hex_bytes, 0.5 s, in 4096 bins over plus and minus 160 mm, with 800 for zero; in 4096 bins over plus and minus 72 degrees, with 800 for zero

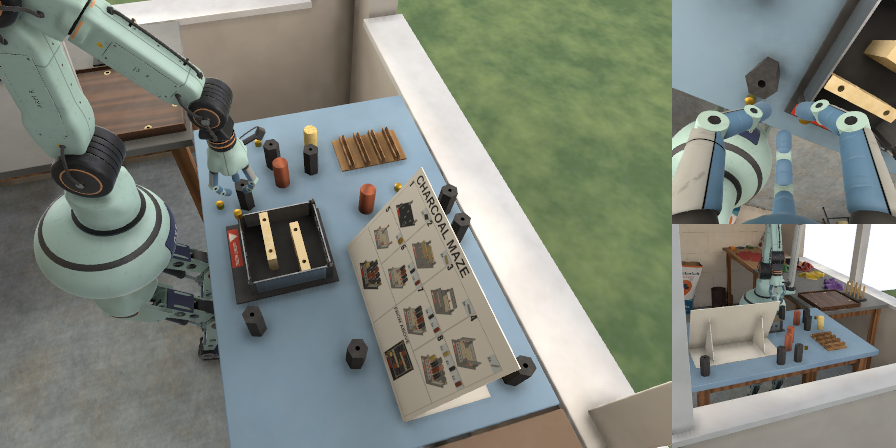R -225 800 630, 1 100 2, 19 2 -98, 30, tips 0 -23 147, 20 11 146, -20 11 147. Base. Camera 932, 1 84 55, 100 -1 0

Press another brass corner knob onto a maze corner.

9602A28CB7FD7EA4A9CB4800800800800800800800800800800800800
